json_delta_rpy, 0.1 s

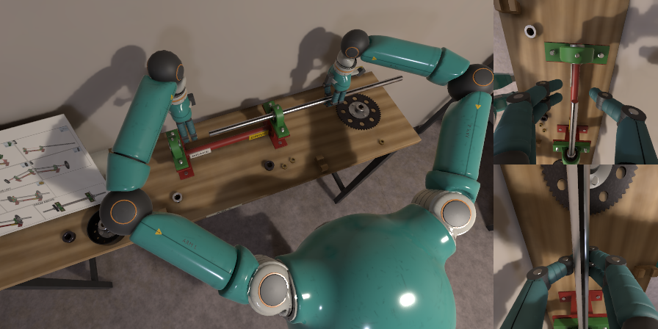R 557 -200 88, 0 2 -100, -100 1 0, 0, tips 0 1 141, 12 3 144, -12 3 144. L 553 287 173, 0 0 -100, 100 0 0, 40, tips 0 29 146, 12 -28 147, -12 -28 147. Base. Camera 101 279 841, 39 -16 -91, -35 -94 1

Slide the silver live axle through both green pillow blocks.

{"right": {"position": {"x": 0.0, "y": 1.3, "z": 0.6}}, "left": {"position": {"x": -0.1, "y": 0.3, "z": -0.3}}}
